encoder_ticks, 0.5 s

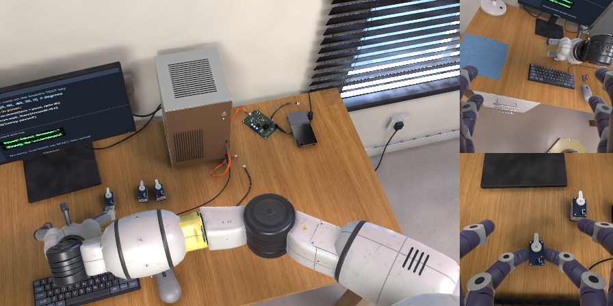R joints 79 -13 -86 48 -140 86 -1, 944 97 58, 54 -26 -80, -44 -90 0, 146, tips 29 -86 235, 29 85 235, -29 24 233, -29 -25 233. L joints 37 68 -9 120 -91 74 -68, 700 456 353, 60 -47 -65, -38 -88 29, 202, tips 29 117 235, 29 -117 235, -29 -117 235, -29 117 235. Torso joints 570. Camera 264 196 1451, 35 -37 -86, -69 -72 3
2945,1904,1072,2598,459,3027,2036,146,29,-86,235,29,85,235,-29,24,233,-29,-25,233,2463,2826,1943,3409,1008,2889,1271,202,29,117,235,29,-117,235,-29,-117,235,-29,117,235,570

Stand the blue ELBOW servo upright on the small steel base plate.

2980,1974,1094,2759,483,3148,2104,145,29,-86,235,29,85,234,-29,11,228,-29,-11,228,2462,2826,1943,3410,1007,2888,1271,202,29,117,235,29,-117,234,-29,-117,234,-29,117,234,571
